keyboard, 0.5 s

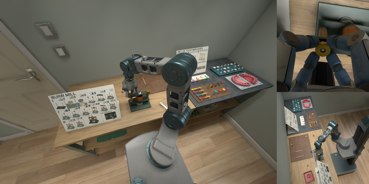R -59 564 454, 0 100 0, 93 0 -36, 25, tips 0 -22 158, 22 0 158, 0 23 157, -22 0 158. Base. Head -15 50. Camera 1561, 0 76 64, 100 0 0

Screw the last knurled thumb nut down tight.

> q55 z17 thumb 0 -9 0 index 8 0 0 middle 0 7 0 ring -8 0 -1
